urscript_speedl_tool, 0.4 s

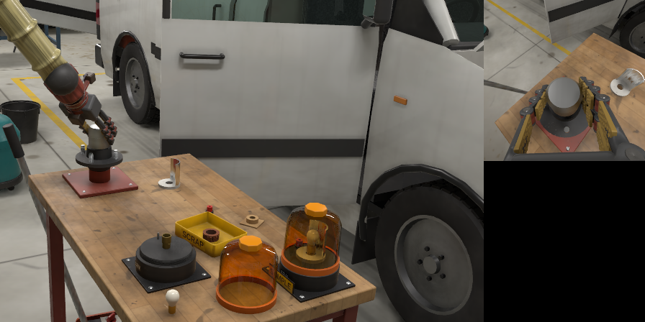R -363 572 1691, 19 71 67, 96 -1 -26, 55. Camera 723, 2 35 94, 100 -7 0

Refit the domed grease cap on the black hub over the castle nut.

speedl(in_tool([-0.005, 0.000, 0.003, 0.00, 0.00, 0.00]), a=5)
rq_move(196)
